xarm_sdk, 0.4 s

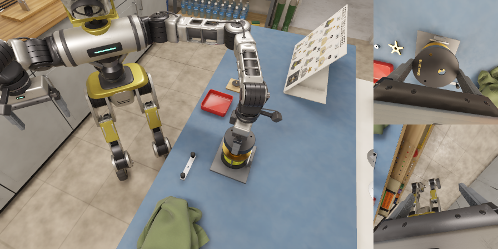R 344 -211 309, 0 0 -100, 0 -100 0, 110. L 520 339 145, 0 0 -100, 70 -71 0, 103. Base. Camera 862 25 793, -57 21 -79, 36 93 -2
right.set_servo_cartesian([343.8, -211.1, 308.9, -180.0, 0.0, 0.0])
right.set_gripper_position(850)
left.set_servo_cartesian([520.0, 339.3, 145.4, 179.9, 0.2, 44.5])
left.set_gripper_position(798)
base.move(0.0, 0.0, 0.0)

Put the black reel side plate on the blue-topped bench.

right.set_servo_cartesian([343.7, -211.1, 308.9, -180.0, 0.0, 0.0])
left.set_servo_cartesian([519.3, 341.0, 182.5, 179.9, 0.2, 44.5])
left.set_gripper_position(751)
base.move(0.1, 0.0, 0.0)
